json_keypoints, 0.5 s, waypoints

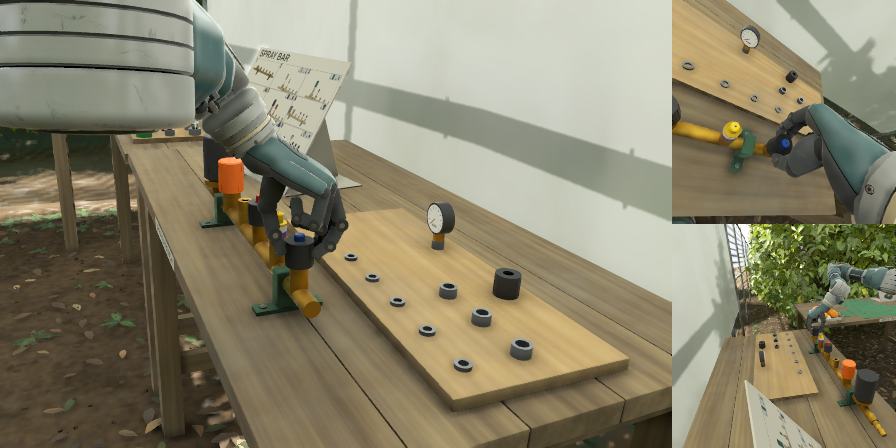R 434 -221 104, -1 0 -100, 94 -34 -1, 26, tips 15 27 124, 25 67 126, 6 68 125, -10 40 61, -21 39 55. Base. Camera 143 -802 369, 48 81 -34, 87 -49 4
{"arm": {"points": [436.0, -221.6, 223.6, 412.9, -213.6, 103.9, 456.0, -229.3, 103.3], "thumb": [15.2, 26.7, 124.1], "index": [24.8, 67.2, 125.7], "middle": [6.0, 68.0, 125.2], "ring": [-10.0, 40.1, 61.4], "little": [-20.6, 39.5, 55.1]}, "base": [0.0, 0.0, 0.000]}

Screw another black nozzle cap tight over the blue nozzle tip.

{"arm": {"points": [436.9, -222.8, 224.2, 434.3, -208.1, 104.1, 436.8, -238.5, 104.2], "thumb": [17.2, 46.2, 118.1], "index": [22.2, 54.5, 122.2], "middle": [5.5, 59.1, 122.4], "ring": [-9.9, 40.6, 57.9], "little": [-21.1, 40.4, 52.1]}, "base": [-0.2, 0.0, -0.001]}
